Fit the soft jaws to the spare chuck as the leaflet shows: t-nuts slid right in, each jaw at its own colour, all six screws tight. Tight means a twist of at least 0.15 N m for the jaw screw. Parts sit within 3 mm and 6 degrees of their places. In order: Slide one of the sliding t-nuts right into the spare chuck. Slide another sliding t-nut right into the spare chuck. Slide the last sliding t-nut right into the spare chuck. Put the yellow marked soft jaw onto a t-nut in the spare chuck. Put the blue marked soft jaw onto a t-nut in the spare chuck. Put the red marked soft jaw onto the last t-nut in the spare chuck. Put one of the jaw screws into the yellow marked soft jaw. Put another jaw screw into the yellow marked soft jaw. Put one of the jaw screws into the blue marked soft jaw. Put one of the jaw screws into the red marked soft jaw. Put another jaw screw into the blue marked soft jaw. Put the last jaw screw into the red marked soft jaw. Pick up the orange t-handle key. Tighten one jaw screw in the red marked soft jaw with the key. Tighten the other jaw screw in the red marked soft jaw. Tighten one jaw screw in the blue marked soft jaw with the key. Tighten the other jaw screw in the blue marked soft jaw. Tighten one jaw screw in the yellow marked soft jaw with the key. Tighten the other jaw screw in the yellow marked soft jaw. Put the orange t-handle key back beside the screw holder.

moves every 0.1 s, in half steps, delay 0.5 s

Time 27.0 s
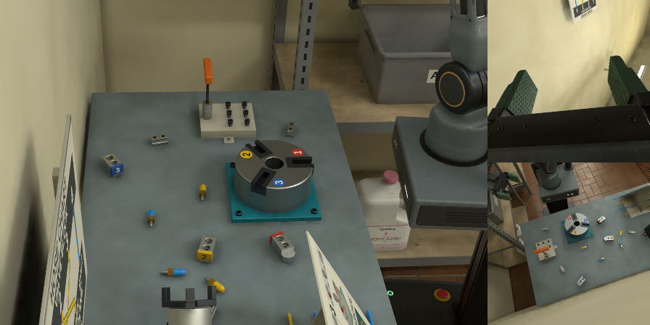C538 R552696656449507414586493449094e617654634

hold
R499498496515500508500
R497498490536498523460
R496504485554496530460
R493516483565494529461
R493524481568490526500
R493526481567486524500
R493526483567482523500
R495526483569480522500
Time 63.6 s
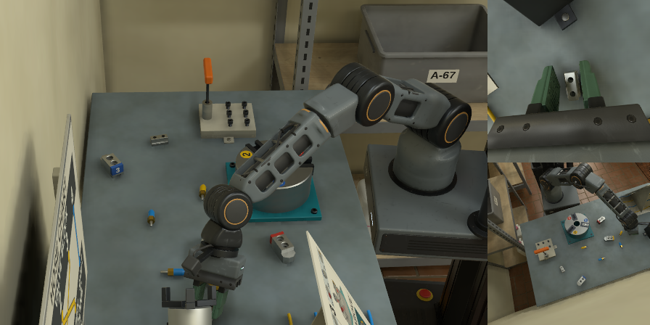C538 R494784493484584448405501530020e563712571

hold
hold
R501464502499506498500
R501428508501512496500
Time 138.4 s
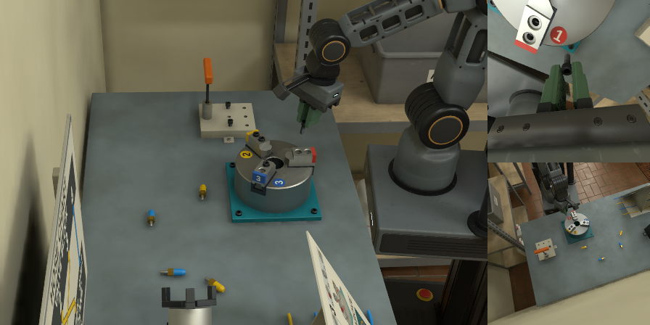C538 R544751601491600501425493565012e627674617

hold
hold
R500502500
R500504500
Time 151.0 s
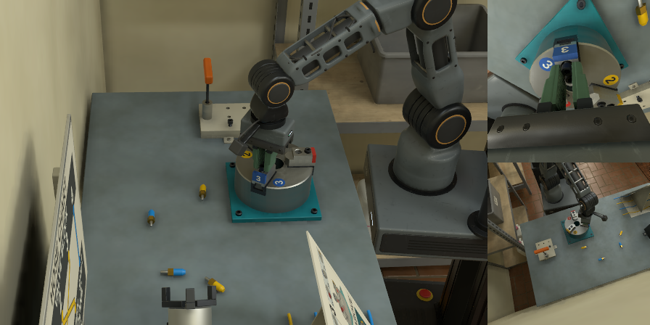C538 R521759574501600500409501541012e592676605

hold
hold
hold
R501498504
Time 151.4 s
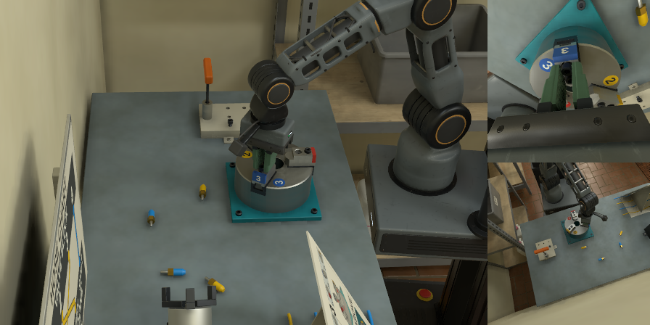C538 R521759573501600500409501541012e592676605

hold
R501502502
R500506500
R500508500
R500500500
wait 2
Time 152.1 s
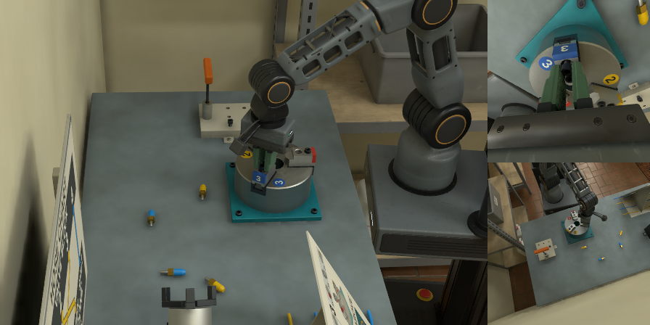C538 R521759574501600500409501541012e593676605

hold
hold
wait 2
R499498498
hold
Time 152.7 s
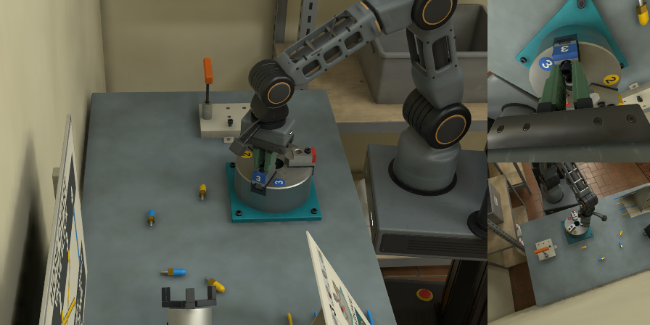C538 R521759574501600500409501541012e593676605

R499502498
R500506500
R500508500
R500500500
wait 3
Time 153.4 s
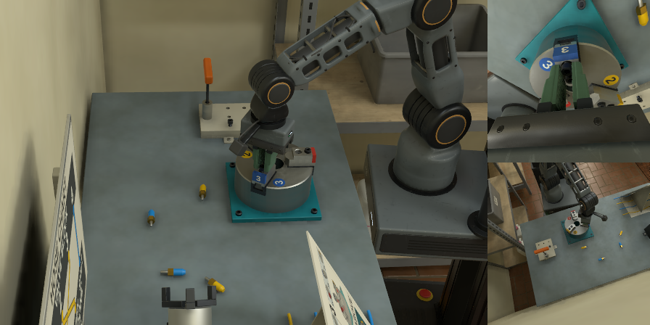C538 R521759574501600500409501541012e592676605

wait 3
R499498503
hold
R498500501
R500506500
R500508500
R500500500
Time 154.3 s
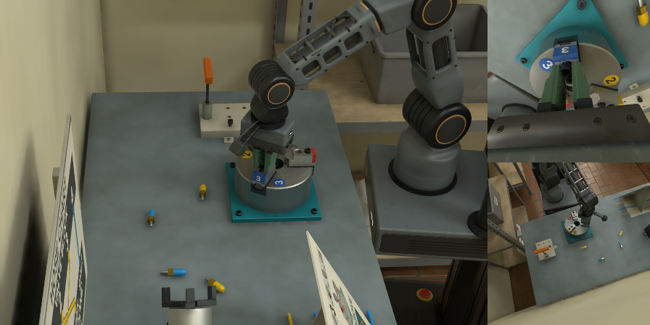C538 R521759574501600500409501541012e592676605

hold
hold
hold
hold
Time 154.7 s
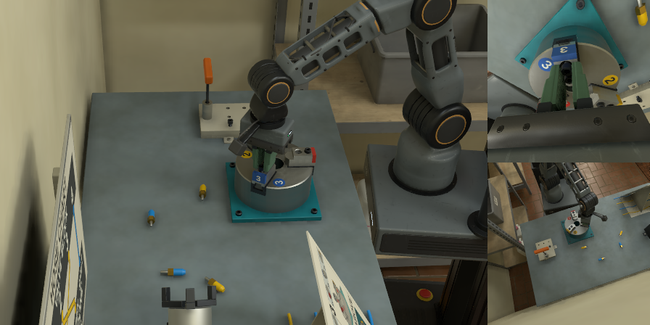C538 R520759574500600500409501541012e592676605

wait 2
R499498498
hold
R501500497
R501504497
R499506498
R498508501
R500500500
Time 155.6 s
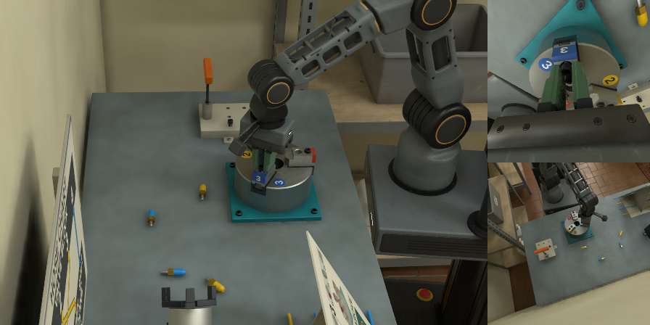C538 R520759574501600500409501541012e592677605

hold
hold
hold
hold
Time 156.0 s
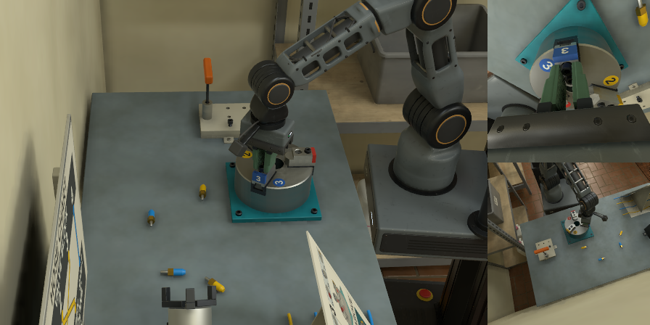C538 R520759573501600500409500541012e592677605

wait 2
R501498504
R502498506
R502500506
R501504502
R500508500
R500510500
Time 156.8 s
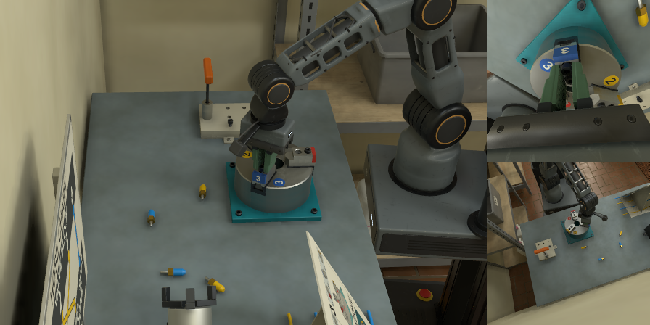C538 R521759573501600500409501541012e592677605

R500500500
hold
hold
hold
